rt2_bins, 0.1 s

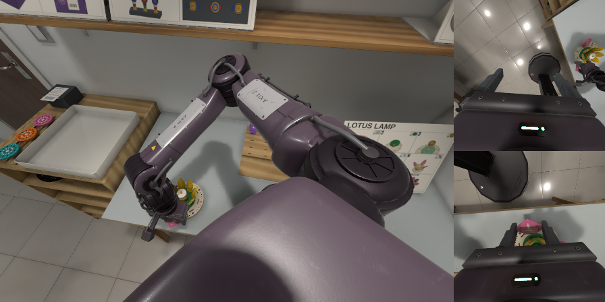R 347 -44 91, -4 5 -100, 81 59 0, 50. L 428 281 421, 0 0 -100, 0 -100 0, 110. Base. Head -45 54. Camera 108 -49 715, 42 -42 -80, -71 -71 0

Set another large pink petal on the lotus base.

0 133 127 123 128 128 128 161 128 128 128 128 128 128 0 128 128 128 128 128
